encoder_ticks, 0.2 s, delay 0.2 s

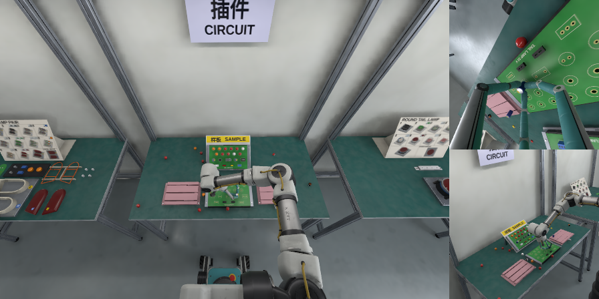R joints 87 9 -115 93 86 -96 68, 508 -68 804, -7 -51 -86, 94 25 -23, 11, tips 0 -14 199, 6 3 198, -12 8 199. Torso joints 366. Base. Camera 75 -3 1882, 58 0 -81, 0 -100 0
3042,2146,737,3112,3026,959,2825,11,0,-14,199,6,3,198,-12,8,199,366,0,0,2048

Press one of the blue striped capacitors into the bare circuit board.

3036,2146,733,3106,3022,964,2824,0,-1,-3,195,2,1,197,0,-4,193,366,0,0,2048
